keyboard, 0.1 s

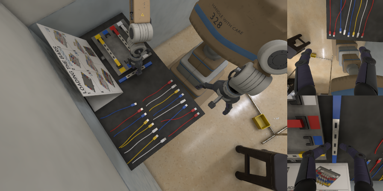R -46 814 360, -7 100 -5, 55 0 -84, 23, tips 0 -20 146, 0 20 147. L 279 611 140, 0 100 0, -66 0 75, 126, tips 0 75 146, 0 -74 147. Base. Camera 860, 0 97 25, 100 0 0

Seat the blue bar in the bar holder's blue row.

R> d1 f4
